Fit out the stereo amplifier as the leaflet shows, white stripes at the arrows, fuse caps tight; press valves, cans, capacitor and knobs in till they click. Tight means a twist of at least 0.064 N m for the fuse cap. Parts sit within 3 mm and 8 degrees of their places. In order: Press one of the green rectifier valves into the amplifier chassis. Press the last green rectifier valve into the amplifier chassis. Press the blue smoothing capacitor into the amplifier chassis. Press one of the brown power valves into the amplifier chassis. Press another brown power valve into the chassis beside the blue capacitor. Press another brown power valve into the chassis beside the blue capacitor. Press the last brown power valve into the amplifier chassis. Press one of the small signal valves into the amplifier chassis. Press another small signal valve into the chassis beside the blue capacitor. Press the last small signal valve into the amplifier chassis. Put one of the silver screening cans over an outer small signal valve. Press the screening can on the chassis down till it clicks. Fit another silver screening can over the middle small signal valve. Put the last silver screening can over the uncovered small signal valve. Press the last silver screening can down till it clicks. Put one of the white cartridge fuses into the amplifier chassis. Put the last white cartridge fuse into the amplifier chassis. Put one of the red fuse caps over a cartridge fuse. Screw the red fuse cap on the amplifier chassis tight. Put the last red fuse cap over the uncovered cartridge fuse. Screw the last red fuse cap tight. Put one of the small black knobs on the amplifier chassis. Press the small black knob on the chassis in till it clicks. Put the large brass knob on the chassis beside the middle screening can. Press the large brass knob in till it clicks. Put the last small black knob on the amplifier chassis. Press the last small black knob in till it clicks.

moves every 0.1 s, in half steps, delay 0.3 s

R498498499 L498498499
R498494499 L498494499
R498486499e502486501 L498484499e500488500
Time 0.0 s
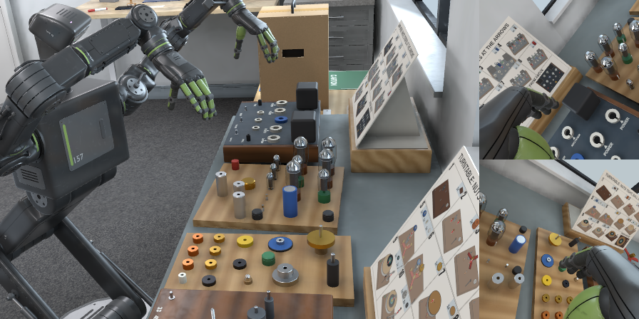C525 R465610559500600500585500447096t515488623i521606624m504606625r487607622l472604602e396579513 L504610664500600500415500553096t515512623i521394624m504394625r487393622l472396602e436603718

R498474499e502472501 L498472499e500474500
R498462499e502462501 L498460499e500464500
R497452498e500458503 L498450496e501456498
R498444499e501454506 L498444496e500450497
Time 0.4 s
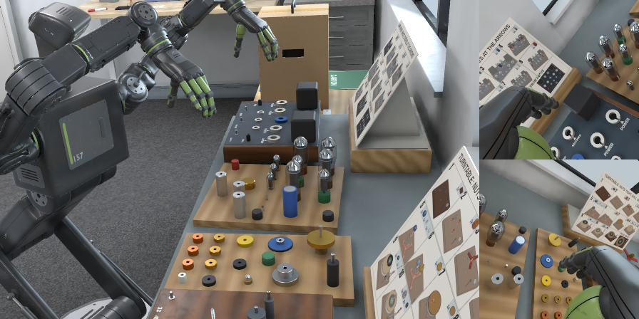C525 R465608559500600500585500447096t515488623i521606624m504606625r487607622l472604602e396578513 L504608664499600499415500553096t515512623i521394624m504394625r487393622l472396602e436602718

R498450499e502456504 L498450499e500456500
R498456499e502456501 L498456499e502460501
R498456499e502456501 L498456499e502460501
R498456499e500456503 L498454499e500458500
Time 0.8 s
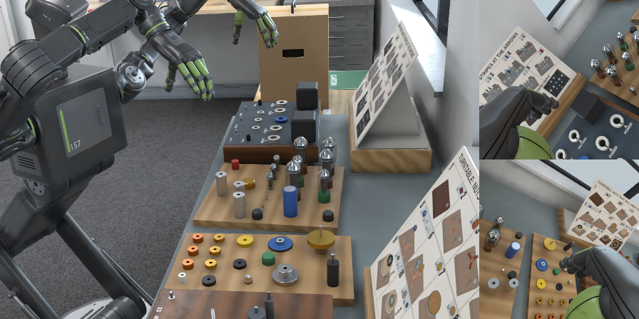C525 R465596559500600500585500447096t515488623i521606624m504606625r487607622l472604602e396567514 L504596664500600500415500553096t515512623i521394624m504394625r487393622l472396602e436590717

R497458498e500458503 L498454499e500460500
R497458498e502460501 L497456498e500460500
R497456498e502458501 L497458498e502462501
R498458499e502458501 L498458499e502462501
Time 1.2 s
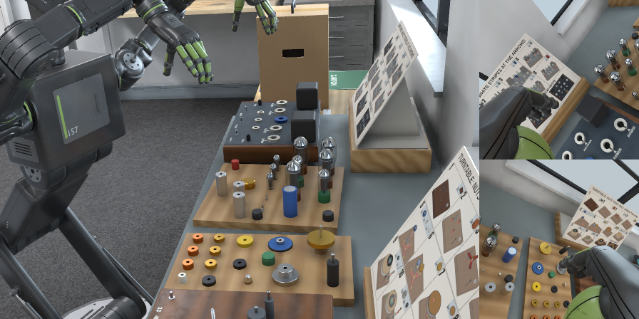C525 R465588559500600500585500447096t515488623i521606624m504606625r487607622l472604602e396559514 L504588664500600500415500553096t515512623i521394624m504394625r487393622l472396602e436583717

R497458500e502458501 L498458499e502462501
R497458500e503458502 L498456499e500460500
R496458499e502458501 L496456499e500460500
R497464498e503462500 L496462499e500466503
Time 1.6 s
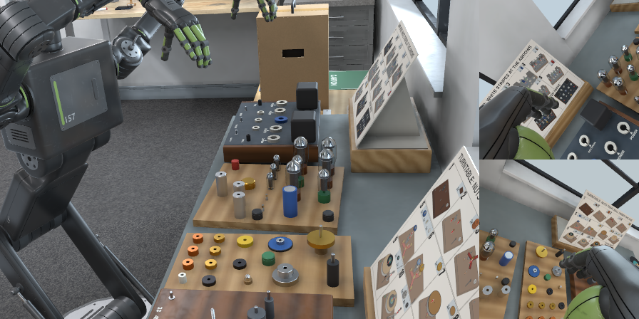C525 R465579559500600500585500447096t515488623i521606624m504606625r487607622l472604602e396550514 L504579664499600500415500553096t515512623i521394624m504394625r487393622l472396602e436574717

R497476498e503470500 L496474499e502478504
hold
hold
hold
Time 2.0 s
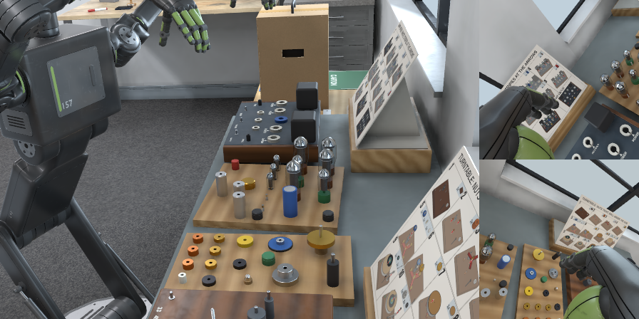C525 R465571559500600500585500447096t515488623i521606624m504606625r487607622l472604602e396540513 L504570664500600500415500553096t515512623i521394624m504394625r487393622l472396602e436564718

hold
hold
B500500501
B503498509
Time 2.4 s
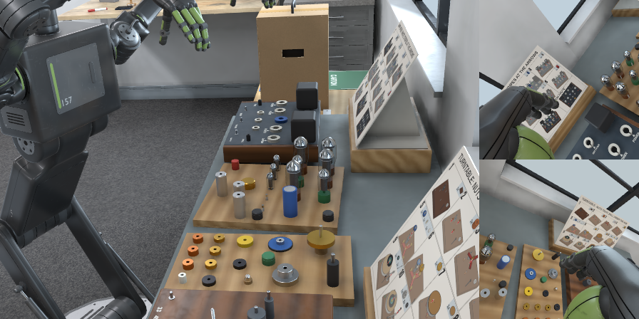C525 R465571559500600500585500447096t515488623i521606624m504606625r487607622l472604602e396540513 L504571664499600500415500553096t515512623i521394624m504394625r487393622l472396602e436564718

B509494523
B515489538
B520486551
B524484562
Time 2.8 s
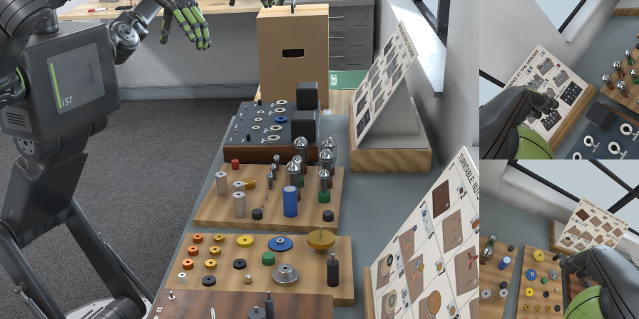C525 R466571560500600499586500449096t515488623i521606624m504606625r487607622l472604602e397540513 L503570666500600499414500551096t515512623i521394624m504394625r487393622l472396602e435564718

R501498496 B526483569
B526482570
B525483566
B522485558
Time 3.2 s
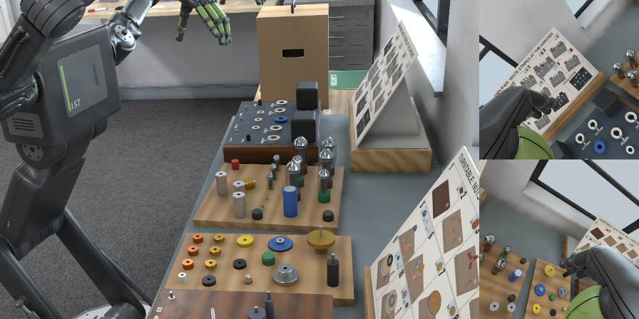C525 R479571567500600500594500466096t515488623i521606624m504606625r487607622l472604602e421540508 L495570678500600500406500534096t515512623i521394624m504394625r487393622l472396602e418564717

B519487549
B513491536
B507495519
hold
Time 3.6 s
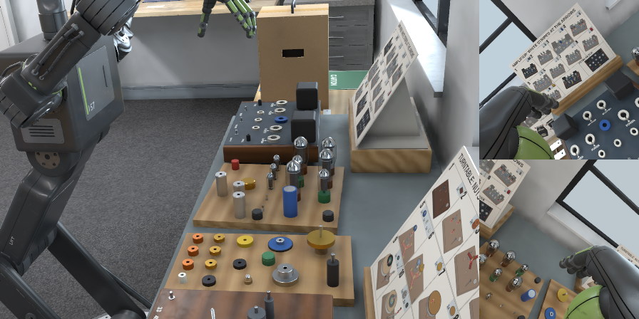C525 R490571577500600500599500483096t515488623i521606624m504606625r487607622l472604602e443540509 L486570688500600499401500517096t515512623i521394624m504394625r487393622l472396602e402564713

hold
hold
hold
hold
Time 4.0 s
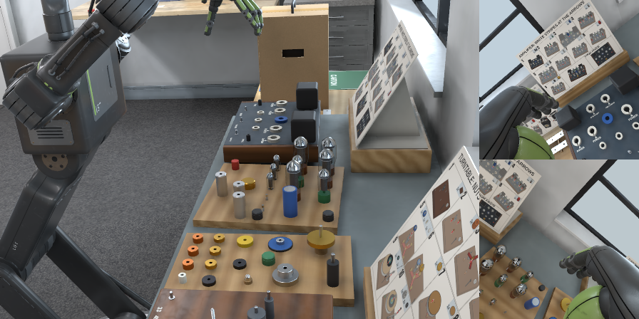C525 R492571579500600499599500486096t515488623i521606624m504606625r487607622l472604602e447539509 L483570690500600499401500513096t515512623i521394624m504394625r487393622l472396602e399564712

hold
R497498498 Lr500502500
Li501500500m501500500r500520501l501508504
Li502500500r501551487l503537506
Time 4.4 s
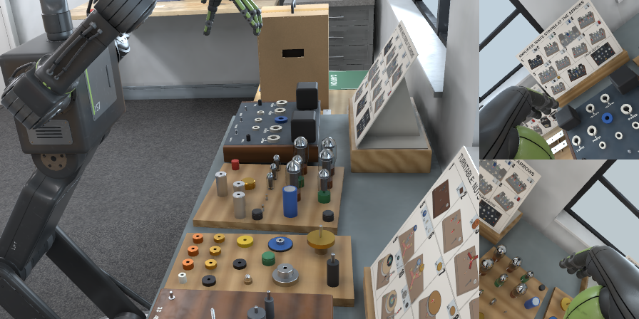C525 R491571579500600500599500486096t515488623i521606624m504606625r487607622l472604602e447540509 L483570690500600499401500514096t515512623i521394624m504394625r487393622l472396602e400564712

Li502500500m502500500r502562457l507561486
Lr502541448l506553460
Lr502514463l504526456
Lr501501487l500503474
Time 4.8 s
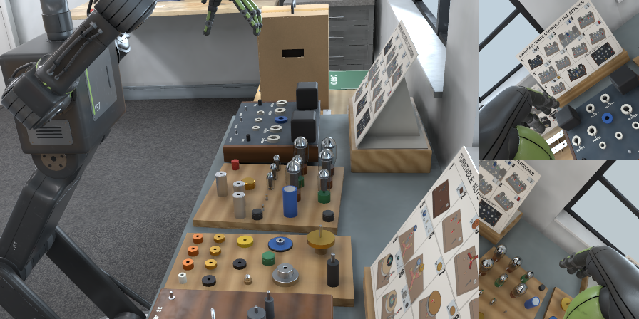C525 R491571579500600500599500486096t515488623i521606624m504606625r487607622l472604602e447540509 L483570690500600499401500514096t515512623i523395624m505394625r488433616l474421609e400564712

Ll500500492
R497498498 Lr500500496l501500495
R495498486
R493498469500502500500 Lr500500498l500500498
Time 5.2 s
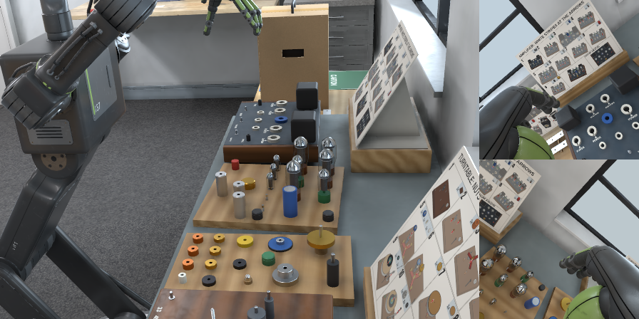C525 R491571579500600500599500486096t515488623i521606624m504606625r487607622l472604602e447540509 L483570690500600499401500514096t515512623i523394624m506394625r490460570l478461563e400564712

R490498447500504500500 Lr500500499l500499499
R487498429500506500500
R484498409500508500500
R481498397500508500500
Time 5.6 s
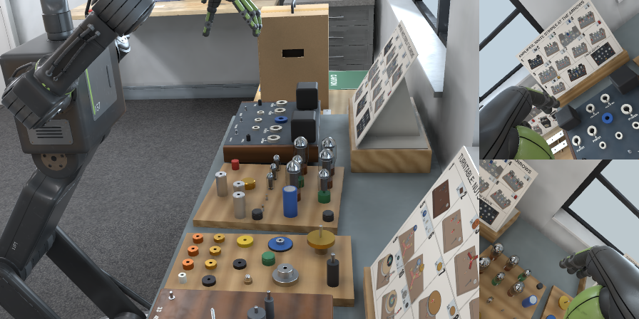C525 R491571575500600499599500485096t515488623i521606624m504606625r487607622l472604602e446540506 L483570690500600499401500514096t515512623i523394624m506394625r490460566l479462560e400564712

R481498391500508500500
R481498391500508500500
R481498391499508502500
R482498393499508502500
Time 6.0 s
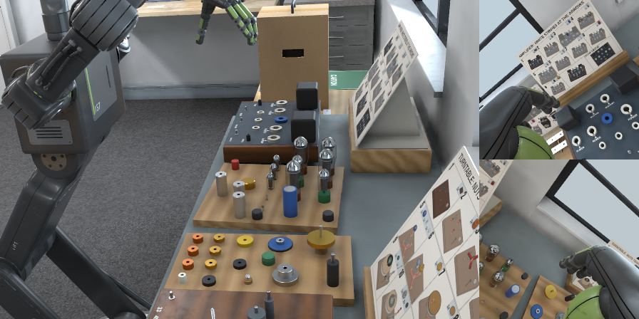C525 R488571555500600500598500480096t515488623i521606624m504606625r487607622l472604602e441543491 L483570690500600499401500514096t515512623i523394624m506394625r490460566l479461560e400564712

R482498393500510500500e445526437
R482498393500510500500e441528439
R481498391500508500500e443532446
R482500390499508502500e444536452
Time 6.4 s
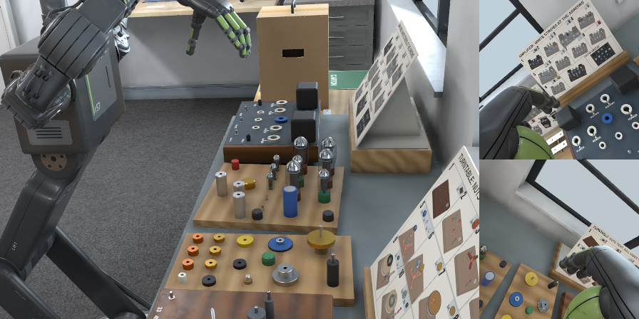C525 R484571529500600500596500473096t515488623i521606624m504606625r487607622l472604602e428551471 L483570690500600499401500514096t515512623i523394624m506394625r490460566l479461560e400564712

R483500391500508500500
R484498394498508499500
R484498407498508499500
R486500423500508500500
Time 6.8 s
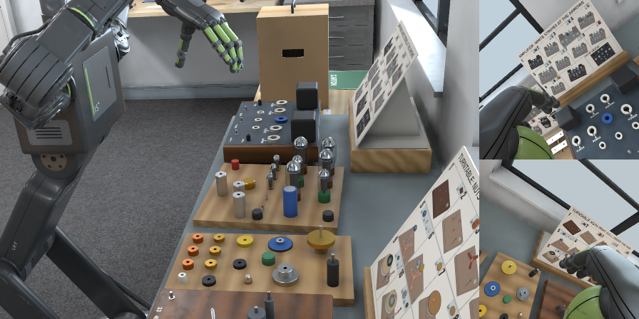C525 R481571508500600500595500467096t515488623i521606624m504606625r487607622l472604602e419556462 L483570690500600499401500514096t515512623i523394624m506394625r490460566l479461560e400564712

R490500444
R494498462499504502500
R496498482
R498498496
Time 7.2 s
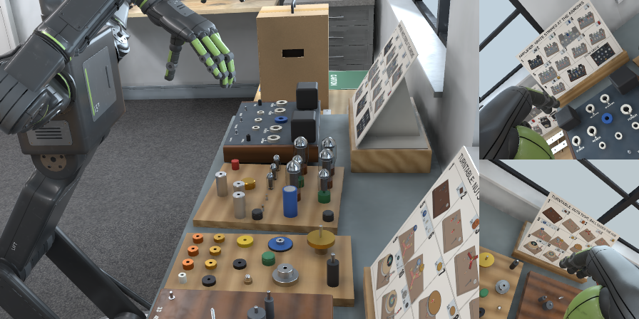C525 R478571489500600500593500462096t515488623i521606624m504606625r487607622l472604602e409564455 L483570690500600499401500514096t515512623i523394624m506394625r490460566l479461560e400564712

hold
hold
R498498499
hold
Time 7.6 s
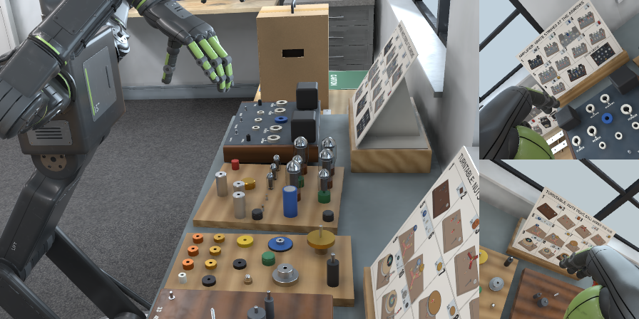C525 R478571486499600500592500461096t515488623i521606624m504606625r487607622l472604602e407565454 L483570690500600499401500514096t515512623i523394624m506394625r490460566l479461560e400564712

hold
R498498499
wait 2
R498498499
L502504501497498500500
L506514502493496502500
L512524504489492504500e514524508
L518536503485490506500e520534510
L524548501481488508500e527544511
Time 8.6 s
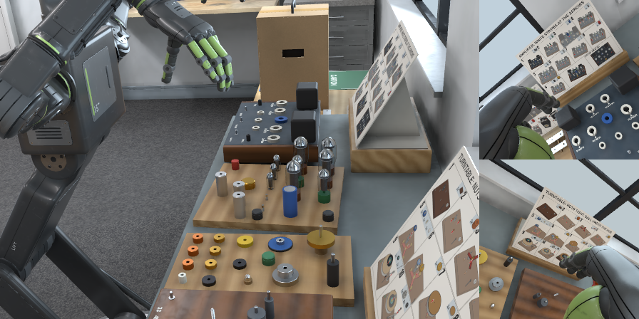C525 R478570486499600500592500461096t515488623i521606624m504606625r487607622l472604602e407565455 L484571690499600498401500512096t515512623i523394624m506394625r490460566l479461560e400565712

L531558496477486510500e535552510
L537564488475486513500e542556507
L544572473475484516500e552560505
L552576459478484518500
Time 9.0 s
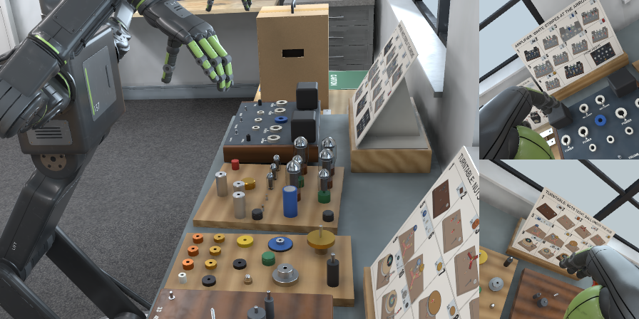C525 R478570486499600500592500461096t515488623i521606624m504606625r487607622l472604602e407565454 L487579691495599487400496506096t515512623i523394624m506394625r490460566l479461560e404572714

L557576443480486520500e574560489
Re498500499 L559578424480488522500e582556482
L561572405483490522500e586548473
L560562390491492521500e595538462
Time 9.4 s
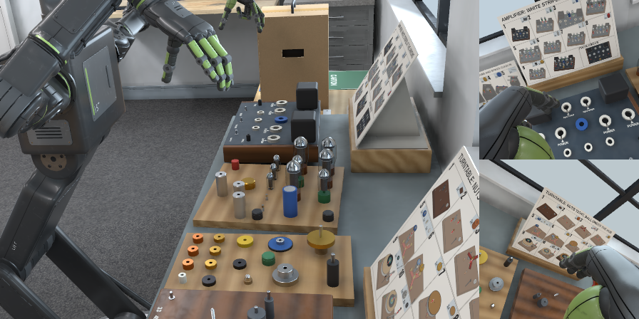C525 R478570486499600499592500461096t515488623i521606624m504606625r487607622l472604602e407565454 L497594685487594468401485496096t515512623i523394624m506394625r490460566l479461560e416584715

L556556376497492520500e602528450
L550546364502494517500e602516440
L541538359507494513500e598506432
L535528357514494508500e593492425
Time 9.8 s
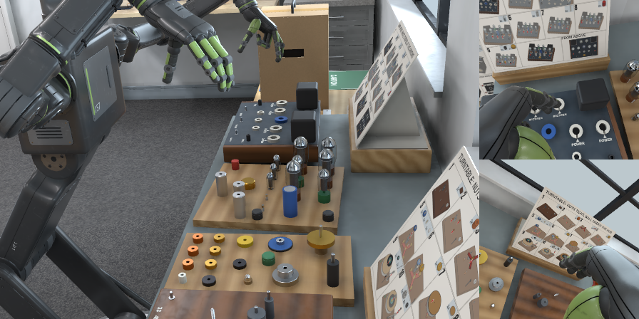C525 R478570486499600499592500461096t515488623i521606624m504606625r487607622l472604602e407565454 L510611665474586456406467491096t515512623i523394624m506394625r490460566l479461560e435595709

L527520361520496503500e589478417
L519510368524496498500e579468414
L513504379525494494500e569458414
L511500392525492487500e555456416
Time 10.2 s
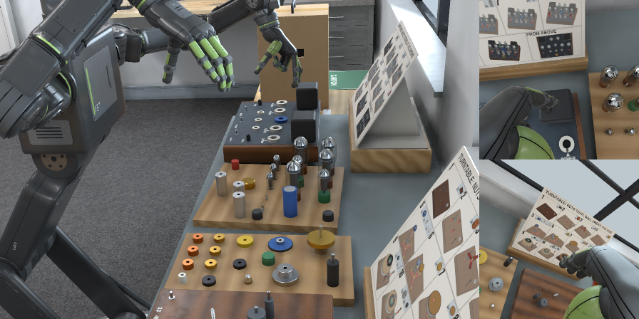C525 R478570486499600499592500461096t515488623i521606624m504606625r487607622l472604602e407565454 L521621631466585461411457484096t515512623i523394624m506394625r490460566l479461560e461595689

L506496404526492482500e546454414
L504490417523494480500e535448419
L504492430522494479500e526452424
L504486442520494478500e518456431
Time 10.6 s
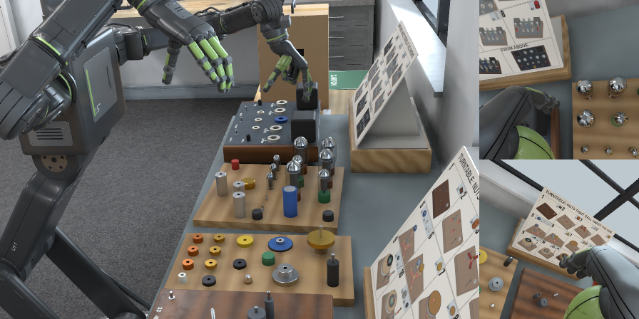C525 R478570486499600500592500461096t515488623i521606624m504606625r487607622l472604602e407565454 L525622606472593477410466472096t515512623i523394624m506394625r490460566l479461560e474585671

L503486454517494478500e511464443
L503488464513496480500e507468452
L502488474511498483500e503470460
R498498503 L501490483507498488500e501480473
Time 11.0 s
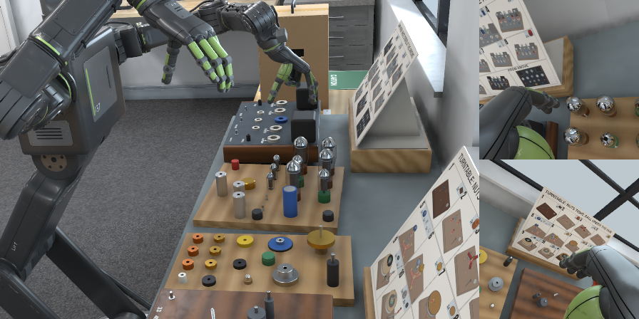C525 R478571485499600500592500461096t515488623i521606624m504606625r487607622l472604602e407565454 L526621593486599491408484465096t515512623i523394624m506394625r490460566l479461560e478577659

L499492492503498492500
L498496499
L499496502
hold
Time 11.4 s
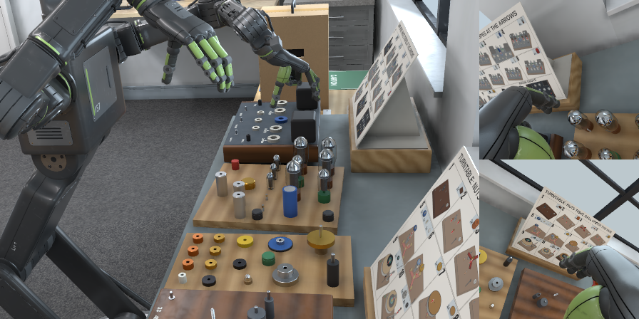C525 R478571485499600500592500461096t515488623i521606624m504606625r487607622l472604602e407565454 L528619586499600500408499461096t515512623i523394624m506394625r490460566l479461560e479571650

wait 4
L496496505
L495496506
hold
hold
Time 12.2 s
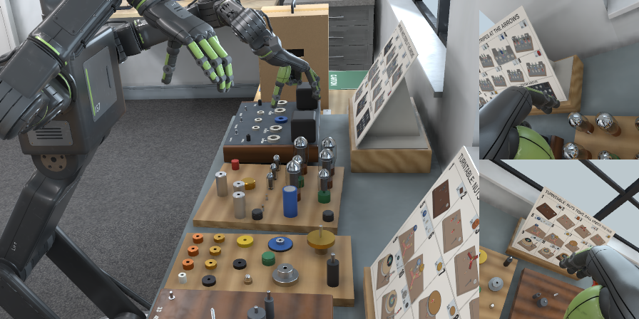C525 R478571485499600500592500461096t515488623i521606624m504606625r487607622l472604602e407565454 L528618586500600500408500461096t515512623i523394624m506394625r490460566l479461560e479571649

L499500502t500499500i500501500m500501500
L499510502t500488501i500515501m500512500
L497522500
L498540503t500486501i501513500m500512500
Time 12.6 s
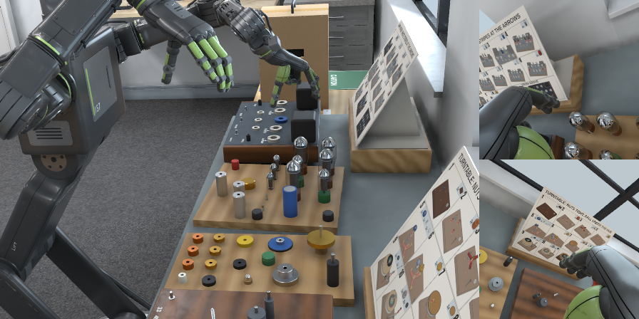C525 R478570485499600500592500461096t515488623i521606624m504606625r487607622l472604602e407565454 L528618587500600500408500461096t515512623i523395624m506394625r490460566l479461560e479571650

L498558503t500489500i501511500m500512500
L498574503t500488500i500512500m500512500
L499582502t500488500i500505500m500512500e506538495
L499578502t500495500i500505500m500505500e505532494
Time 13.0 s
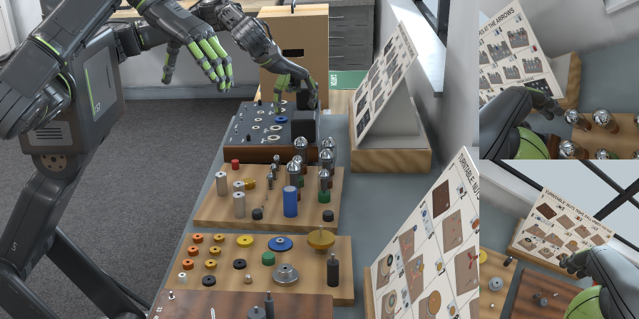C525 R478571485499600500592500461096t515488623i521606624m504606625r487607622l472604602e407565454 L528625586500600500408500461073t515498625i524411625m506408625r490460566l479461560e479573650

L499564502t500497500i500503500m500505500
L497546500t500501500i500501500m500501500
L498530503t501489499i499505500m500507499r500500499l500500499
L498514503t500498500i500501500m500501500r500499500l500501500
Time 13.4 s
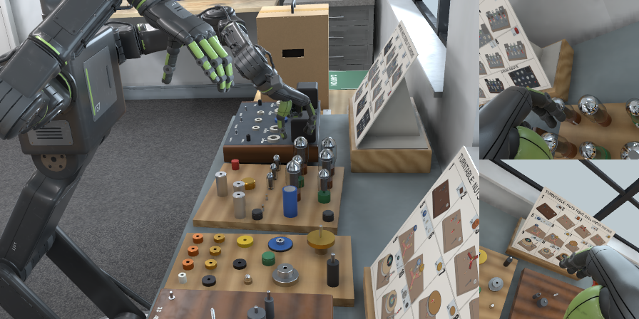C525 R478571485499600500592500461096t515488623i521606624m504606625r487607622l472604602e407565454 L528642586500600500408500461051t515486624i524421625m506420625r490460566l479461560e481581650

Lt501487498i499508499m500507498r500499499l500500499
Lt499503500i500499500m500498500r500500501l500500501
hold
L499498502
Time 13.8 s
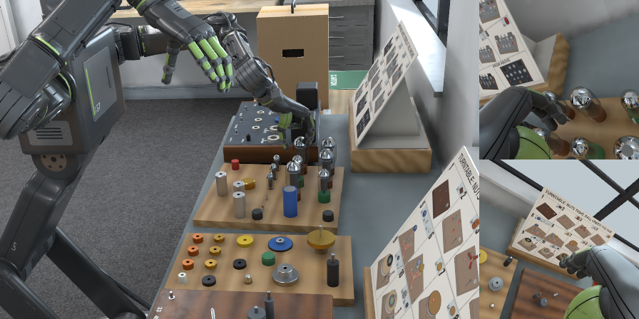C525 R478571485499600500592500461096t515488623i521606624m504606625r487607622l472604602e407565454 L528648586500600500408500461042t516481624i523424625m506424625r490460565l479461559e481585649

L499508502500502500500
L499520504
L498536506
L499548504500502500500
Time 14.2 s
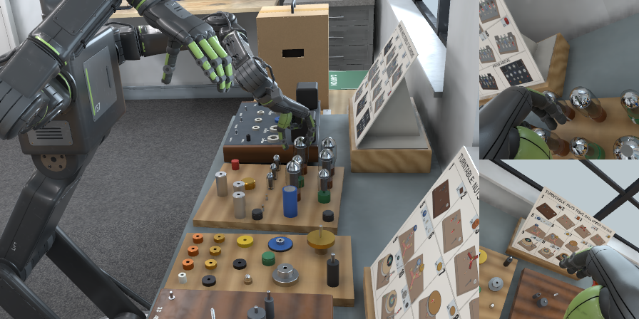C525 R478570485499600500592500461096t515488623i521606624m504606625r487607622l472604602e407565454 L528648586500600500408500461045t515483624i523424625m506423625r490460566l479461560e481585649

L499552504
L499546504
L498532503
L498518503e500506497
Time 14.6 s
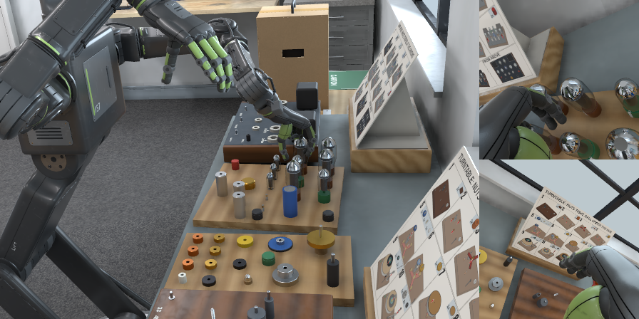C525 R478571485499600500592500461096t515488623i521606624m504606625r487607622l472604602e407565454 L528657587500600501407500463045t515483624i523423625m506423625r490460566l479461560e481590649

L499506504500502500500e500498500
hold
hold
L499496502
